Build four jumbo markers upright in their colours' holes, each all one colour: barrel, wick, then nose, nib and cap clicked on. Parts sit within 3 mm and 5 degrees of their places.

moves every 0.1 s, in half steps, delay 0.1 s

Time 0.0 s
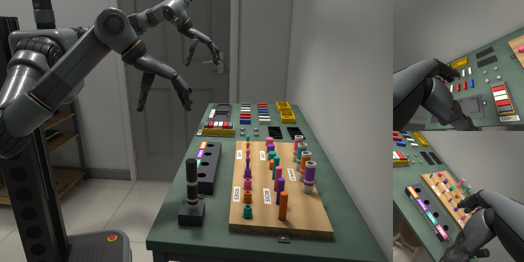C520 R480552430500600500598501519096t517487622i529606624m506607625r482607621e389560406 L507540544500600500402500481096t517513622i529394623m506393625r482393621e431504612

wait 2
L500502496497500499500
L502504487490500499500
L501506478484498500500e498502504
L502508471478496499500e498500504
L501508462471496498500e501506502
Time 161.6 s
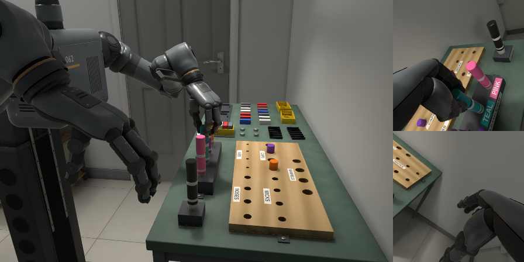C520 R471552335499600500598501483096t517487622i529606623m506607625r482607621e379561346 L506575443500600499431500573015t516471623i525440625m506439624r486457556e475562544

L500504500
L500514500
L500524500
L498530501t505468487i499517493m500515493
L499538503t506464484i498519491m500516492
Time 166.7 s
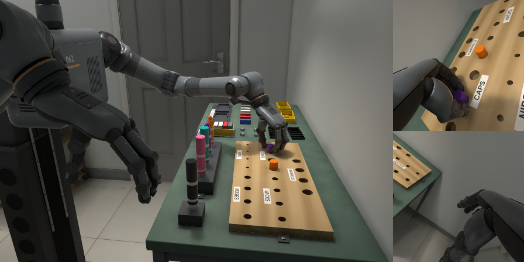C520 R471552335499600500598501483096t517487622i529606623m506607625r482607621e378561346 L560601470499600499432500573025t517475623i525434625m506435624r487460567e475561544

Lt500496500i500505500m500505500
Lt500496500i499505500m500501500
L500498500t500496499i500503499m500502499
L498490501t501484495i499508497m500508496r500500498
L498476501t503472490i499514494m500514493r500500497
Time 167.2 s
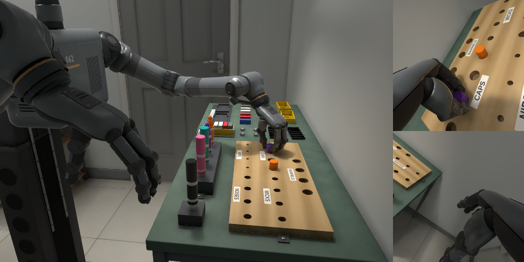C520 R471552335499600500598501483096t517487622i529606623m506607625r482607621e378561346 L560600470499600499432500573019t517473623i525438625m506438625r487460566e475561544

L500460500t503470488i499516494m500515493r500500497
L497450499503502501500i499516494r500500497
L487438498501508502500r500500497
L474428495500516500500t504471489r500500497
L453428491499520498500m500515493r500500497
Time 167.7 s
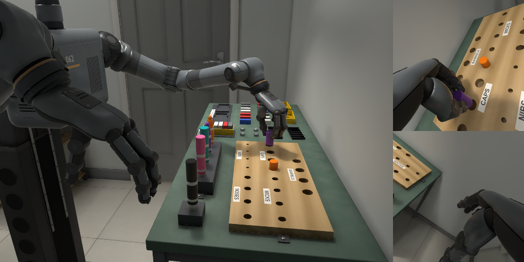C520 R471552335499600500598501483096t517487622i529606623m506607625r482607621e378561346 L559587470499600500435500576015t517471623i525439624m506439624r487460561e477557546

L436430489500522500500
L425438486498522501500r500499497
L421444484498522501500
L416452484501522502500e491486524
L414456483501522502500r500499499e491486524
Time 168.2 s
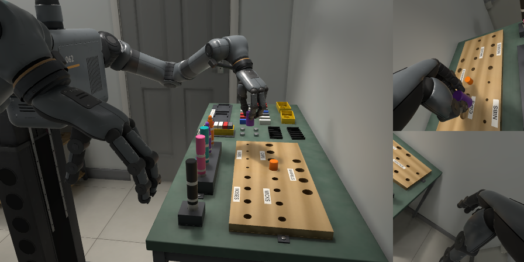C520 R471552335499600500598501483096t517487622i529606623m506607625r482607621e378561346 L540569466501600499452501588015t517471623i525439624m506439624r487459557e475553552

L412460484498522501500
L409466483498522501500
L411476482498522501500
L415486482499520503500
L437502488499516503500
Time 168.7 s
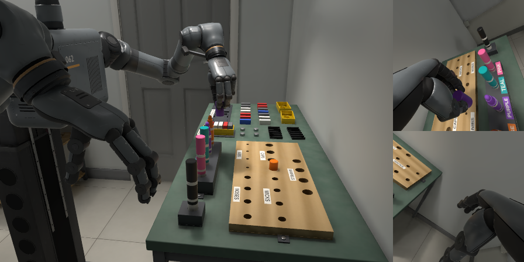C520 R471552335499600500598501483096t517487622i529606623m506607625r482607621e378561346 L515560462501600498471502596015t517471623i525439624m506439624r487458557e472551557

L463516492501512502500
L484512496
L495504499
L500502500498500501500
hold
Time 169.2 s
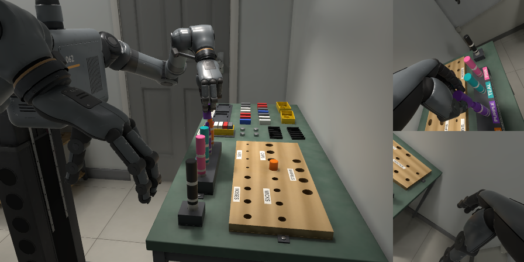C520 R471552335499600500598501483096t517487622i529606623m506607625r482607621e378561346 L508562460500600499478501597015t517471623i525439624m506439624r487458557e471553558

hold
L500504500501500502500t505466485i498519492m500517492r500499500
L502512499t505461482i498522491m500520491
L502526499501500502500t506461481m500520490
L500536500i498522490
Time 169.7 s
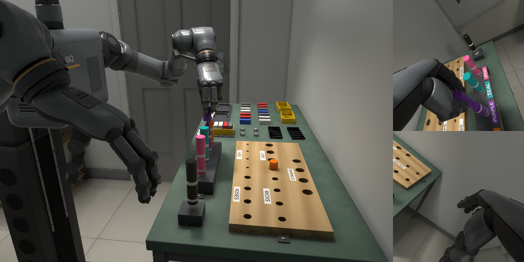C520 R471552335499600500598501483096t517487622i529606623m506607625r482607621e378561346 L508564460499600499478501597015t517470623i525439624m506439624r486457557e470553558

L498540501
L499540503
L500538500
L500536500
L500532500
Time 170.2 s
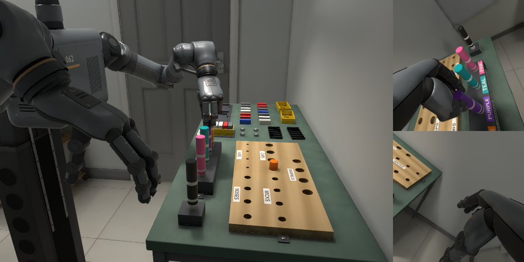C520 R471552335499600500598501483096t517487622i529606623m506607625r482607621e378561346 L508574460499600498478501597015t517470623i525439624m506439624r486457557e467557559

L499538503t505460480
L502538503
hold
L504518502
L500504504
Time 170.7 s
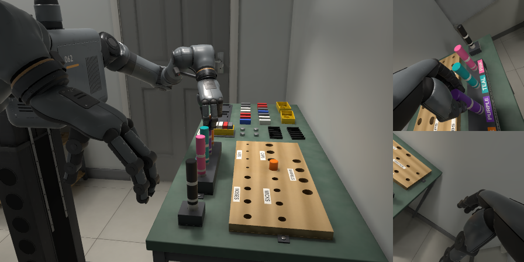C520 R471552335500600500598500483096t517487622i529606623m506607625r482607621e378561346 L508576460500600498478502597015t515471623i525440624m506439624r486457557e466558560

L499496503
L501492502
L501492502
L498494501
hold
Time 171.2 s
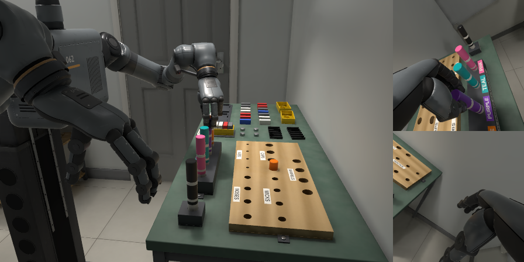C520 R471552335499600500598501483096t517487622i529606623m506607625r482607621e379561346 L508575460499600499478501597015t515471623i525440624m506439624r486457557e467557560

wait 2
L500502500t506468487i499516494m500516492
L500506500t502489497i500505498m500506498
Lt500501500i500499500m500499500
L501496502i500499500
L500480500t500501500i500499500m500498500
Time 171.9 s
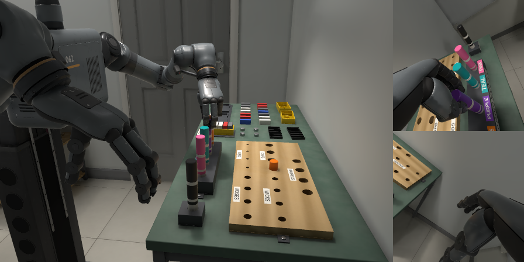C520 R471552335499600500598501483096t517487622i529606623m506607625r482607621e378561346 L508575460499600499478501597017t515473623i525439624m506439624r486457557e466557560

L502462499t500501500i500498500m500498500
L510446497500494500500t500504500i501494500m500494500r500501502
L524440490500488500500t501510500i501488500m500488500r500501505
L554456478500486500500t502507500m500490500r500501505
L580484467500484500500r500501505
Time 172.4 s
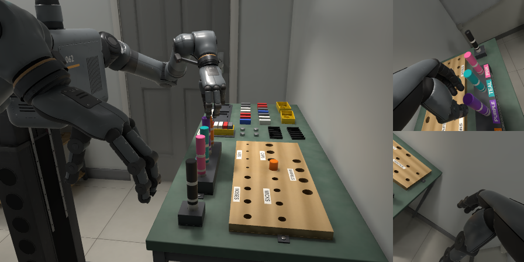C520 R471552335499600500598501483096t517487622i529606623m506607625r482607621e378561346 L511564459499600499473501596031t515478623i525431624m506431624r487458559e471553557

L592514463500484500500t501500500r500501505
L590536464502484499500r500501504
L584550465501482497500
L579558468499482498500
L575568470499484498500
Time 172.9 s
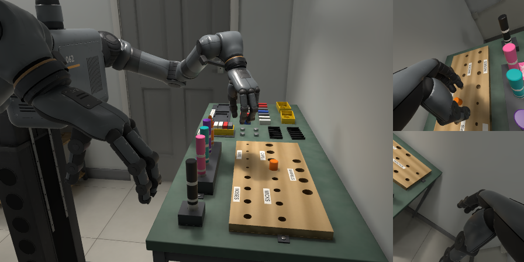C520 R471552335499600500598501482096t517487622i529606623m506607625r482607621e378561346 L534569449498600500459500591040t517481623i526425624m506425624r487459566e481552543

L572574472501484497500r500500501
L564578474501484497500
L554576478501484497500
L538564485501488497500
L523546491499492498500
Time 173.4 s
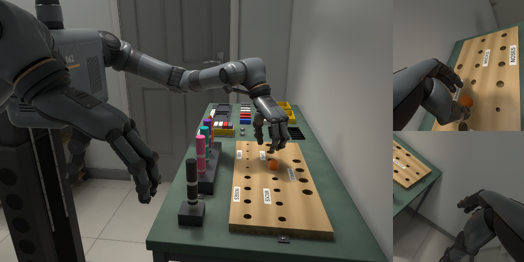C520 R471552335499600500598501483096t517487622i529606623m506607625r482607621e378561346 L552588442498600500446499584040t517481623i526425624m506425624r487459567e484556530

L511526496499494498500
hold
hold
L498500501
L498504501t500498500i500502500m500503500
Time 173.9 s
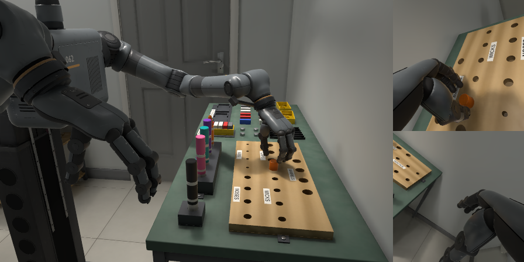C520 R471552335499600500598501483096t517487622i529606623m506607625r482607621e378561346 L556594441499600500442499581040t517481623i526425624m506425624r487459567e484557528

L500516500t500495500i500504500m500505500
L500528500499500498500m500505500
L500528500t500496500i500504500m500505500
L500520500t500497500i500504500m500505500
L499510503t500497500i500504500m500505500
